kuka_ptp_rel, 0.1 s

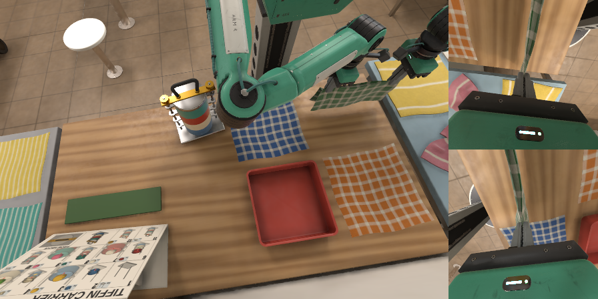R joints 76 7 -97 122 -106 90 28, 319 63 155, 0 0 -100, 100 -5 0, 2. L joints 65 72 -87 144 69 -84 -20, 332 280 156, 0 -1 -100, -100 4 0, 2. Torso joints 710. Base. Camera 717 -327 763, -36 -1 -93, 15 99 -6

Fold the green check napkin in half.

R: PTP_REL {A1 -0.05, A2 0.03, A3 -0.07, A4 -0.08, A5 -0.09, A6 -0.06, A7 -0.08}
R: GRIP(0.0)
L: PTP_REL {A1 -0.15, A2 -0.07, A3 -0.09, A4 -0.14, A5 -0.22, A6 0.12, A7 -0.03}
L: GRIP(0.0)
